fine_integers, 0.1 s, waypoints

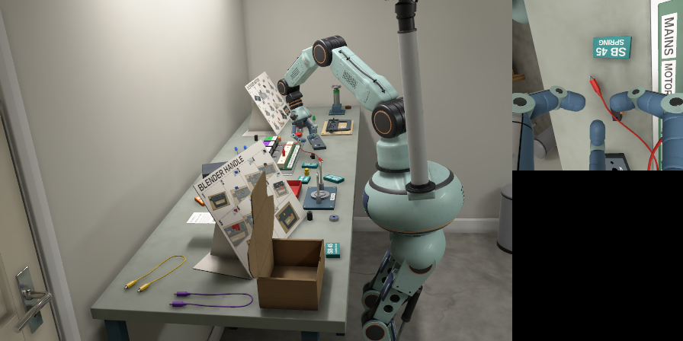R 325 -393 959, -35 24 -91, 70 -58 -42, 30, tips 0 -23 133, 20 12 133, -20 11 133. Base. Camera 63 1757 1629, 22 -91 -34, -98 -20 -9
32468,-39346,95928,-24887,-11750,3057,3015,0,-2326,13261,1978,1170,13251,-1997,1137,13266,0,0,0

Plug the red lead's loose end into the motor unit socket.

31231,-39390,94096,-23955,-9395,2917,3025,0,-2321,13261,1983,1182,13244,-1988,1199,13265,9,-26,0
